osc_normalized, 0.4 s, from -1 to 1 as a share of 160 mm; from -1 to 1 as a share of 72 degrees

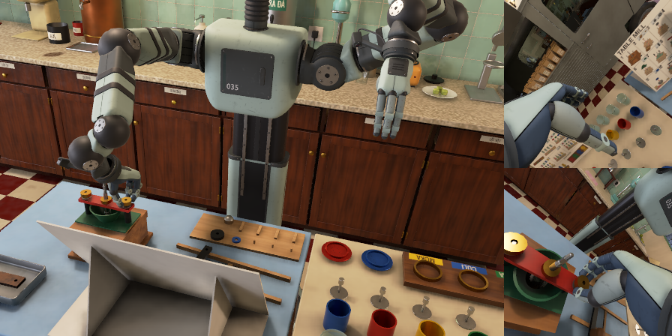R 466 -197 160, -1 -1 -100, -96 28 1, 18, tips 12 24 104, 20 54 105, 5 56 105, -8 36 47. L 438 343 445, 0 0 -100, -100 0 0, 81, tips 13 10 103, 18 -89 104, 3 -89 105, -11 -90 102. Base. Camera 1241 282 776, -84 -19 -51, -25 97 6

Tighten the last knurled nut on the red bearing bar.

[-0.003, 0.001, -0.002, -0.003, -0.001, 0.119, 0.46, 0.003, -0.038, 0.006, 0.007, 0.029, 0.003, 0.000, 0.025, 0.005, 0.000, 0.000, 0.000, 0.000, 0.000, 0.000, 0.000, 0.000, 0.000, -1.00, 0.000, 0.000, 0.000, 0.000, 0.000, 0.000, 0.000, 0.000, 0.000, 0.000, 0.000, 0.000, 0.000, 0.000, 0.000]
